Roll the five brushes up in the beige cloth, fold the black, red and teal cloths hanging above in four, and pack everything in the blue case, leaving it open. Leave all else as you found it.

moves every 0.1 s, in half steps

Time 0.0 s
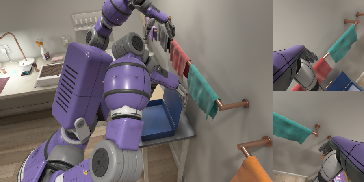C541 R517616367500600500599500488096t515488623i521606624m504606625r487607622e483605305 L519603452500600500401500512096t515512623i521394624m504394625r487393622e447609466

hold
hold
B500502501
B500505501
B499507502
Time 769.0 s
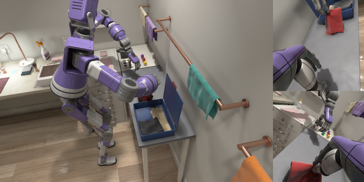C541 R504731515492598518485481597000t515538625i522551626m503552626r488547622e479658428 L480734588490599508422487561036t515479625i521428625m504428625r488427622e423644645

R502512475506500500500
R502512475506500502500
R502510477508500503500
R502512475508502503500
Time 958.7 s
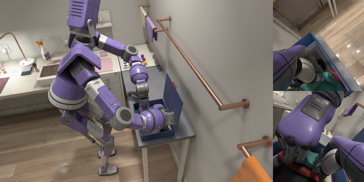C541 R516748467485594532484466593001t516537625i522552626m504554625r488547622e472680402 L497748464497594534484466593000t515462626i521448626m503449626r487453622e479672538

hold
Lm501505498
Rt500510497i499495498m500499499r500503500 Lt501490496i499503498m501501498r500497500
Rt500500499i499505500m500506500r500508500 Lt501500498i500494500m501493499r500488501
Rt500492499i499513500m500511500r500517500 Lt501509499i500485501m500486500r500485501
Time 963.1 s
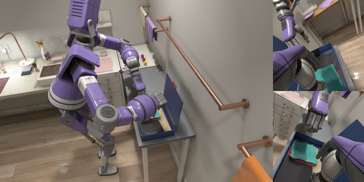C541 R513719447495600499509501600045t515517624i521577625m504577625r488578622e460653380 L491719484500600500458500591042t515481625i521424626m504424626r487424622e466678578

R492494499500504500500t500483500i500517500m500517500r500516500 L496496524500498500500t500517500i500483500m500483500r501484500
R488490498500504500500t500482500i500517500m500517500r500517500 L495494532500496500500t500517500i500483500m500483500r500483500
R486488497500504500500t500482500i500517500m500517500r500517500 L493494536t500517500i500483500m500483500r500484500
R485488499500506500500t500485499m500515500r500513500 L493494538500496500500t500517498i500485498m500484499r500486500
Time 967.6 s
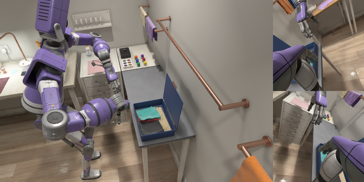C541 R466713439495600499518502598096t515488623i521605625m504606626r487607622e413647369 L447714504500600500451500587096t515512623i521395624m504394625r488393622e410669596

hold
hold
hold
hold
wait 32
done
